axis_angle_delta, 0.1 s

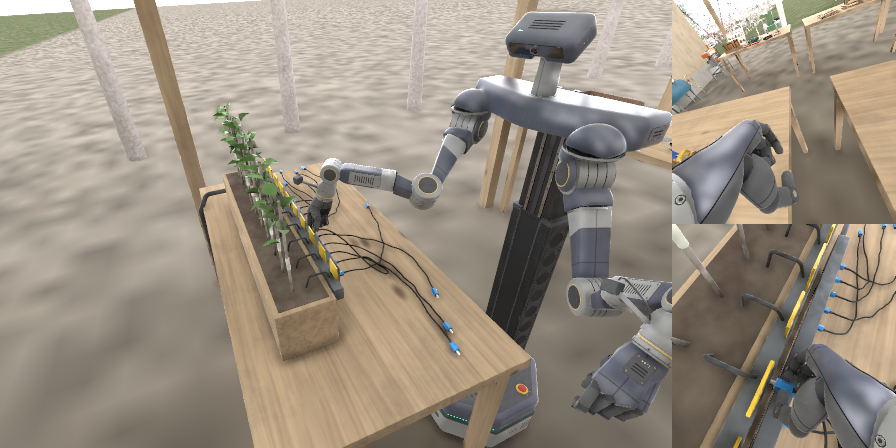R 649 -264 148, 34 48 -81, 0 -86 -52, 3, tips 17 33 106, 19 58 108, 7 45 63, -10 43 56, -22 42 51. L 424 540 222, 10 -28 -96, -94 -34 0, 15, tips 17 -26 107, 17 -68 107, 6 -44 74, -10 -40 66, -22 -39 60. Base. Camera 948 721 854, -31 -78 -55, -92 39 -5

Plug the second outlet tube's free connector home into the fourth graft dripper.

right position: 0.3 0.2 0.0; rotation: -0.05 -0.67 0.74 0.2; gripper: 0.0; thumb: 0.2 1.1 -0.6; index: 0.2 -1.3 -0.7; middle: 0.0 -0.1 0.1; ring: 0.0 0.0 0.0; little: 0.1 0.0 0.0
left position: 0.1 0.0 0.0; gripper: 1.5; index: 0.0 0.0 0.0; middle: 0.0 0.0 0.0; ring: 0.0 0.0 0.0; little: 0.0 0.0 0.0
base: 0.0 0.0 0.0
